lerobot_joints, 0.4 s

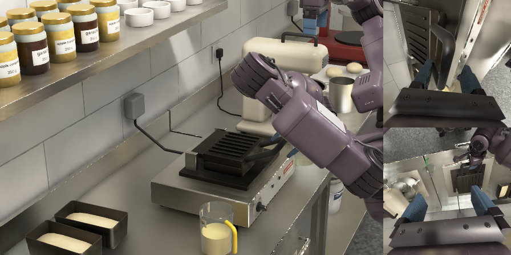R joints 159 71 -78 99 -37 115 -104, 437 -147 550, 0 0 -100, 0 100 0, 94. L joints 147 43 -98 140 -105 79 40, 468 -2 210, 65 0 -76, -76 1 -65, 60. Torso joints 159. Camera -124 1704 1050, 43 -81 -40, -88 -47 -2
{"right_j1.pos": 159.2, "right_j2.pos": 71.0, "right_j3.pos": -78.0, "right_j4.pos": 99.0, "right_j5.pos": -37.2, "right_j6.pos": 115.5, "right_j7.pos": -103.8, "right_grip.pos": 100, "left_j1.pos": 147.3, "left_j2.pos": 43.2, "left_j3.pos": -98.1, "left_j4.pos": 140.3, "left_j5.pos": -104.5, "left_j6.pos": 79.5, "left_j7.pos": 39.7, "left_grip.pos": 64, "t1.pos": 159.5}

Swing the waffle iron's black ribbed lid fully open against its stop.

{"right_j1.pos": 159.2, "right_j2.pos": 71.1, "right_j3.pos": -78.0, "right_j4.pos": 99.1, "right_j5.pos": -37.1, "right_j6.pos": 115.4, "right_j7.pos": -103.7, "right_grip.pos": 100, "left_j1.pos": 144.5, "left_j2.pos": 42.3, "left_j3.pos": -100.5, "left_j4.pos": 139.1, "left_j5.pos": -109.4, "left_j6.pos": 79.3, "left_j7.pos": 40.3, "left_grip.pos": 64, "t1.pos": 159.8}
